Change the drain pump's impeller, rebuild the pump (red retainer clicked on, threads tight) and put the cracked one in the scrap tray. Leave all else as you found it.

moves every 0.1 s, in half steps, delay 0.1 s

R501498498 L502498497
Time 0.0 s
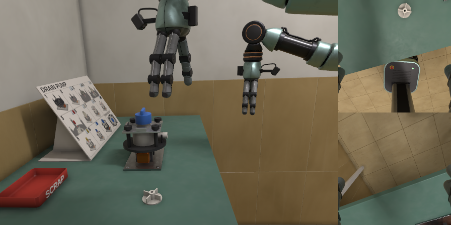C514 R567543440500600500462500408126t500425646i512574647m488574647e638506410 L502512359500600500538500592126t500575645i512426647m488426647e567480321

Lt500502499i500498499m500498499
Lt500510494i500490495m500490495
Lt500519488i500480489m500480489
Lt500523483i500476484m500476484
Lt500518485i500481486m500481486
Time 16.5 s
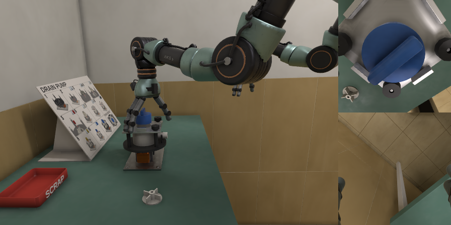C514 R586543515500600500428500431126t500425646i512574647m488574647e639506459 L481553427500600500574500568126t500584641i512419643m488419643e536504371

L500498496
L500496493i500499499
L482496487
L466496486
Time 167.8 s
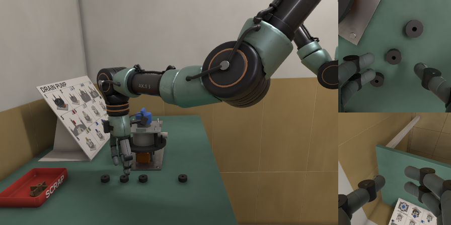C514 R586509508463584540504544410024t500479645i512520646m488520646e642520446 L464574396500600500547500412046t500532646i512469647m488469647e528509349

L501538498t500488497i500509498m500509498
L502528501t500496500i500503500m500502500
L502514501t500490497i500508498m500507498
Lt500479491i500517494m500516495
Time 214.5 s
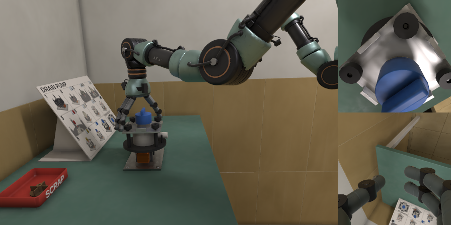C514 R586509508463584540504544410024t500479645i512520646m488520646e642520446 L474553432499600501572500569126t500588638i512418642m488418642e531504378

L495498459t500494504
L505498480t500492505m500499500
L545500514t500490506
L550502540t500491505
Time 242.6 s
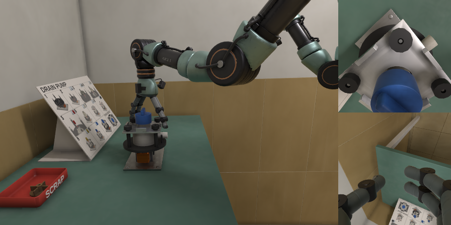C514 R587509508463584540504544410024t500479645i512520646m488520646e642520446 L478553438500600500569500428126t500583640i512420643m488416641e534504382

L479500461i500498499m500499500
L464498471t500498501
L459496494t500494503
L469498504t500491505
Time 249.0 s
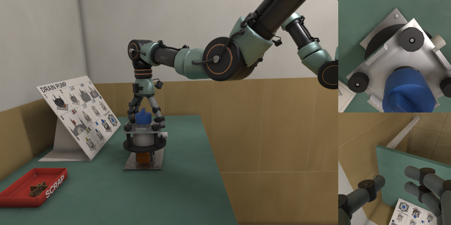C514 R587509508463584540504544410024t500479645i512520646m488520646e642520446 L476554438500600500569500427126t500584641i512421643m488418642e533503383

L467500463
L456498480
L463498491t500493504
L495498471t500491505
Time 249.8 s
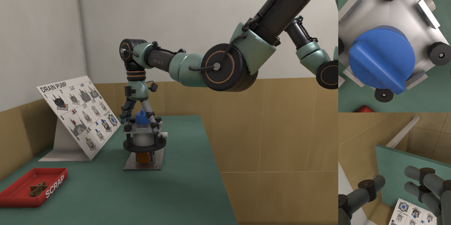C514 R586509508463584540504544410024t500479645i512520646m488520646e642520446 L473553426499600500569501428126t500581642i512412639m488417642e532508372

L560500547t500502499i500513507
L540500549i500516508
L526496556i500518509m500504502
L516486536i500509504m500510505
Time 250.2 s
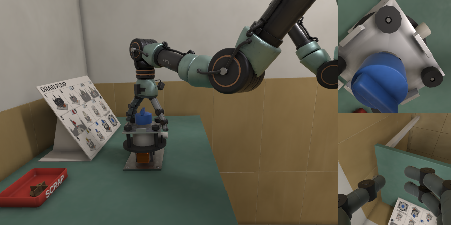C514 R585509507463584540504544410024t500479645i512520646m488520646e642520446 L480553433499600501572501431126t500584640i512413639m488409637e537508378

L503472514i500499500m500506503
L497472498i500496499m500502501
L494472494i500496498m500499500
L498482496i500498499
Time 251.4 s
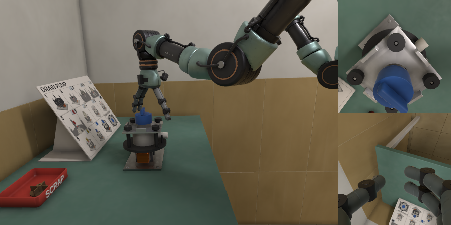C514 R586509508463584540504544410024t500479645i512520646m488520646e642520446 L481545438499600502568502427126t500584641i512418642m488417642e536506381

L511424467521500504500
L520438442521500504500
L530456417521500504500
L537468403513500501500
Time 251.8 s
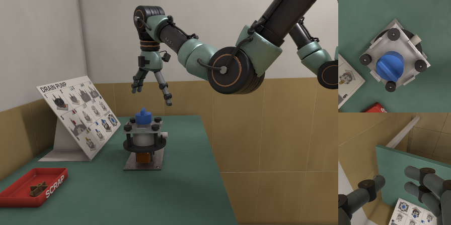C514 R586509508463584540504544410024t500479645i512520646m488520646e642520446 L484530431495598518568517429126t500584641i512418642m488417642e534510369

L536476404
L528482424
L519488451497500498500
L510494476
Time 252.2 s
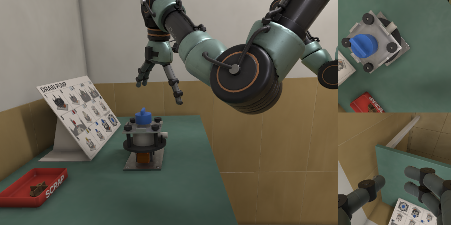C514 R586509507463584540504544410024t500479645i512520646m488520646e642520446 L491524412494597524568522430126t500584641i512418642m488417642e530510341

hold
L503498499
hold
hold
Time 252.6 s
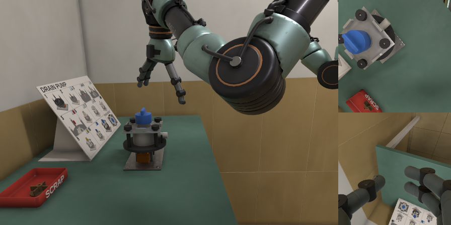C514 R586509508463584540504544410024t500479645i512520646m488520646e642520446 L492524409495597523568520429126t500584641i512418642m488417642e529509337

hold
hold
hold
hold
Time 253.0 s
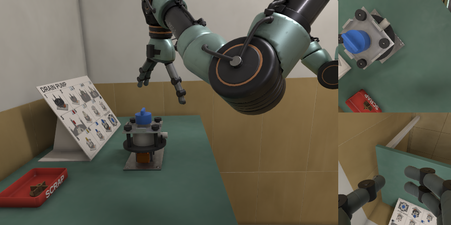C514 R586509508463584540504544410024t500479645i512520646m488520646e642520446 L492524409495597523568520429126t500584641i512418642m488417642e529509337

hold
hold
hold
hold
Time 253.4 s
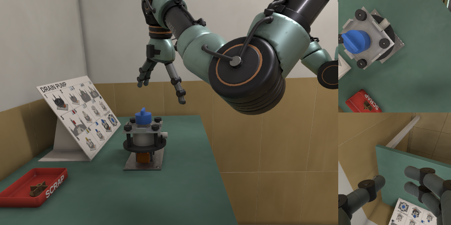C514 R586509508463584540504544410024t500479645i512520646m488520646e642520446 L492524409495597523568520429126t500584641i512418642m488417642e529509337

hold
hold
hold
hold
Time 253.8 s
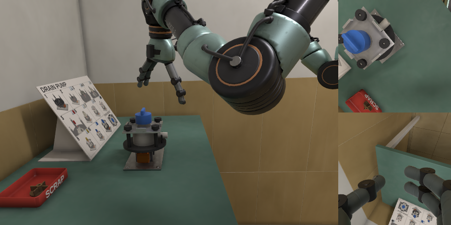C514 R586509508463584540504544410024t500479645i512520646m488520646e642520446 L492524409495597523568520429126t500584641i512418642m488417642e529509337

done
